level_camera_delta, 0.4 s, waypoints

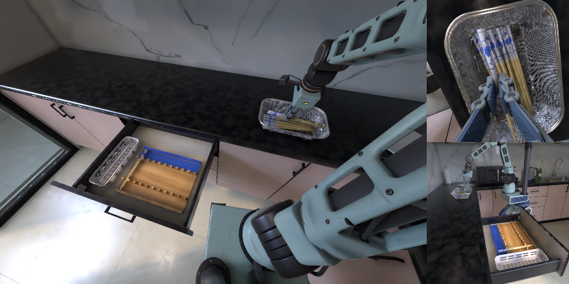R 321 432 449, 8 97 24, 28 -26 92, 6. Base. Camera 1349, 0 81 58, 100 0 0

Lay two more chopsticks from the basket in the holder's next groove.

R610466595471499509494 B500500500
